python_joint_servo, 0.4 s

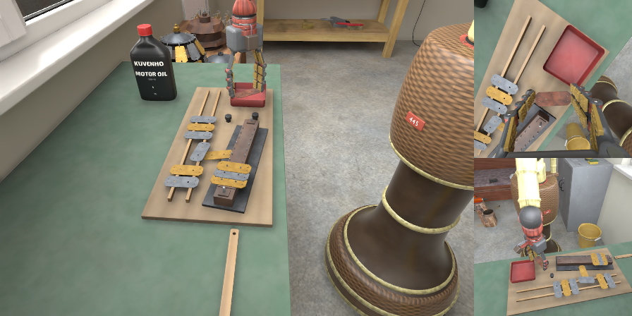R joints 26 34 32 77 2 37 -130, 600 -265 97, 0 2 -100, -97 -23 0, 79. Torso joints 324. Camera 824 507 504, -18 -74 -65, -97 26 -2
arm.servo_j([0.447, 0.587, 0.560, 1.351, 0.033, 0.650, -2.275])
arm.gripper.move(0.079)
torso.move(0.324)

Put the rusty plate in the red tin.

arm.servo_j([0.556, 0.626, 0.559, 1.317, 0.005, 0.637, -2.571])
arm.gripper.move(0.075)
